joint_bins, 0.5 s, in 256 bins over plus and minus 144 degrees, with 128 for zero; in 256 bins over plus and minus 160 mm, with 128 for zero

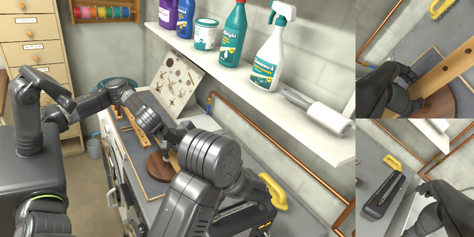R joints 150 68 -91 92 -85 101 -155, 439 -401 333, 0 0 -100, 100 0 0, 96, tips 15 -12 123, 21 106 124, 4 106 125, -13 107 122, -28 104 102. L joints 109 15 -82 103 65 -100 81, 500 -7 112, -1 10 -99, -100 1 1, 30, tips 15 -25 124, 24 -70 125, 6 -70 125, -10 -43 56, -22 -42 51. Torso joints 182. Base. Camera 167 -611 762, 41 72 -57, 89 -44 8

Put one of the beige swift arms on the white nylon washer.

128 128 128 128 128 128 128 255 128 128 128 128 128 128 128 128 128 128 128 128 128 128 128 127 128 127 129 127 128 129 41 128 128 128 128 128 128 128 128 128 128 128 128 128 128 128 128 128 128 128
